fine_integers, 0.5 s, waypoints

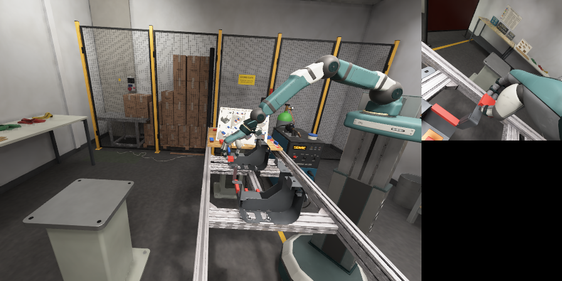R 695 -336 154, 4 6 -100, 82 -57 0, 23, tips 15 29 124, 21 66 125, 4 67 125. Base. Camera 1233 258 517, -54 -77 -34, -83 55 5
69537,-33554,15412,-27501,-14358,-955,2265,1537,2872,12422,2149,6622,12508,431,6653,12509,0,0,0

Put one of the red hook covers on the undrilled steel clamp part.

69550,-33562,14600,-27530,-14367,-984,793,1746,4772,11819,2029,5406,12120,474,5909,12222,-2,0,1
